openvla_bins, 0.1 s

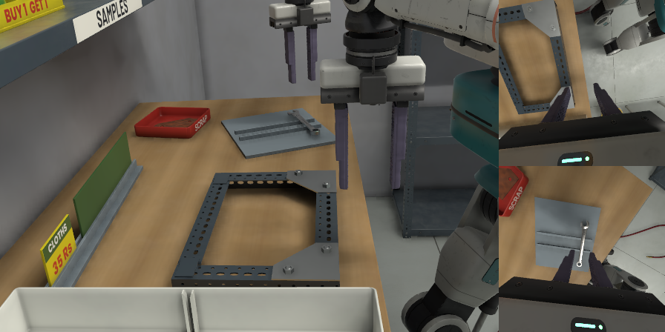R 121 -208 1289, 7 91 41, 96 -17 21, 36. L 168 17 780, 7 91 41, 99 -2 -14, 58. Base. Camera 478, -7 -91 -41

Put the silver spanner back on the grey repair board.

done
